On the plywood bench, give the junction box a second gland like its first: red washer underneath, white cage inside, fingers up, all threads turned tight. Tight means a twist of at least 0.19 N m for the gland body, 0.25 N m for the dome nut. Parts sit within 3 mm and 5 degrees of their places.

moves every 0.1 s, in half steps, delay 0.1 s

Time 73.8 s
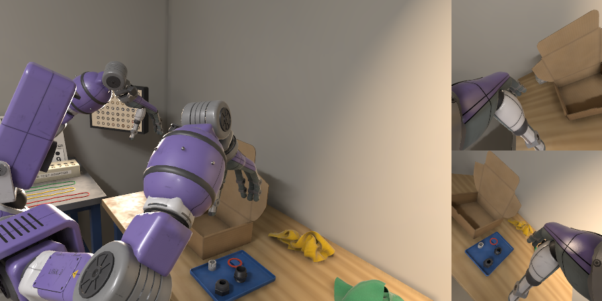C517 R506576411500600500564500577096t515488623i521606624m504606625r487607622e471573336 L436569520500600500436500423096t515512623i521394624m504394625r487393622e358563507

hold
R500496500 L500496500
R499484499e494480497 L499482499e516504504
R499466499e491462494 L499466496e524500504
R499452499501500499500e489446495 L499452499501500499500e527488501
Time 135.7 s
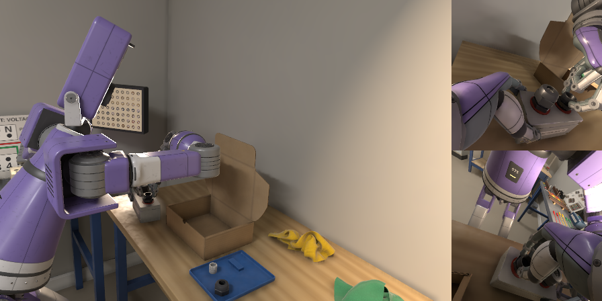C517 R434631531500600500405500470022t516527624i525562625m506566624r490543556e488576478 L424643551537554425410500456070t515495625i524410626m506410625r490458557e312608561

Rt503527491i496486495
hold
hold
Rt501514496i499492497m500494498
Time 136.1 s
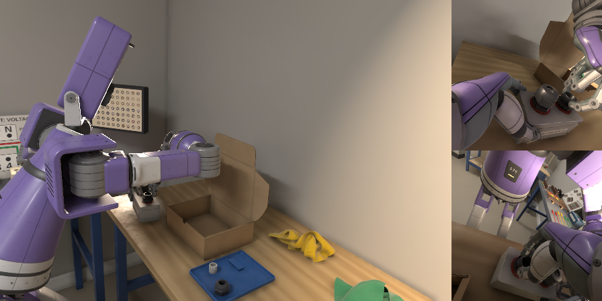C517 R434630531500600500405500470023t516527624i523563625m506565624r490543556e488575477 L424643551537554425410500456070t515495625i524410626m506410625r490458556e312608561

Rt501500500i501500500m501500500
Rt500499500i501501500m500501500
Rt500499500i500502500m500502500
Rt500499500i500502500m500502500
Rt500499500i500503500m500503500
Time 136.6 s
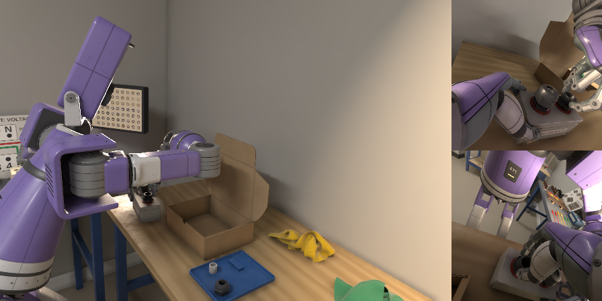C517 R434630531500600500405500470028t516523625i524565625m506567625r490543556e488575477 L424643551537554425410500456070t515495625i524410626m506410625r490458556e312608561

Rt500497499i500506500m500504500r500499504
Rm500502500r500499505
Rt500499500r500499505
Rt500501500r500499505
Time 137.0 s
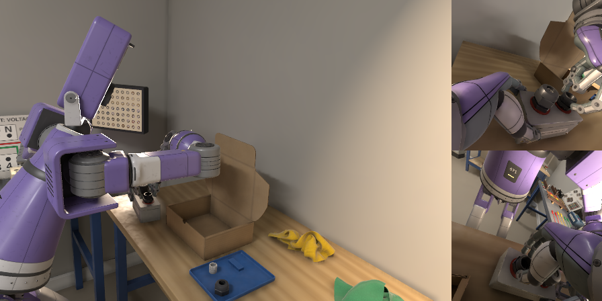C517 R434630531500600500405500470035t516521624i524571625m506571625r490542560e488575477 L424643551538554425410500456070t515495625i524410626m506410625r490458556e312608561

R501502501500476500500r500499505
R501502504500434500500m500501500
R500502506500400500500
R499502504500386500500
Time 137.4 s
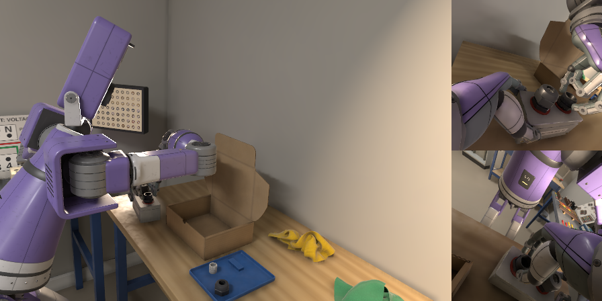C517 R434630531500600500417500444035t516522624i524571625m506571625r490540565e485576481 L424643551538554425410500456070t515495625i524410626m506410625r490458556e312608561

R500502500500382500500
R501500499500384497500e442482552
R500500500500384497500
R500500500500384497500
